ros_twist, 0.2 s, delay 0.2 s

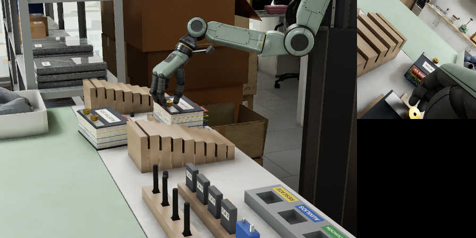R 351 -476 111, 0 0 -100, 87 -49 0, 30, tips 19 32 149, 31 80 150, 8 81 150, -13 49 80. Base. Camera 1785 358 583, -83 -46 -31, -48 87 -1

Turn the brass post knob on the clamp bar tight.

twist: {linear: {x: 0.001, y: -0.002, z: 0.002}, angular: {x: -0.02, y: 0.01, z: 1.48}}
gripper: {position: 0.030}
thumb: {thumb_x: 0.000, thumb_y: 0.000, thumb_z: 0.000}
index: {index_x: 0.000, index_y: 0.000, index_z: 0.000}
middle: {middle_x: 0.000, middle_y: 0.000, middle_z: 0.000}
ring: {ring_x: 0.000, ring_y: 0.000, ring_z: 0.000}
cmd_vel: {linear: {x: 0.000, y: 0.000}, angular: {z: 0.00}}
